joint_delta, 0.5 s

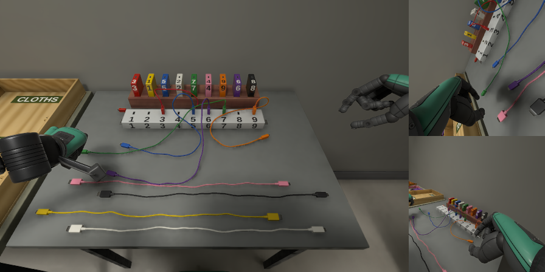R joints 74 103 -76 116 145 -39 -30, 422 -308 235, 3 58 -81, 91 33 27, 13, tips 15 27 124, 15 66 125, 6 44 74, -10 41 66, -21 39 59. L joints 57 86 -77 136 21 -70 52, 412 344 89, 7 46 -89, -99 11 -3, 11, tips 15 -28 124, 15 -65 125, 6 -44 74, -10 -40 66, -21 -39 60. Torso joints 269. Base. Head 0 44. Camera 124 0 519, 65 0 -76, 0 -100 0

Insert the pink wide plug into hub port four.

R501501501501500499501499t500500500i499501500m500500500r500500500l500500501 L467349392438299257527500t500501500i500499500m500500499r500500499l500500500 T499 B500500500
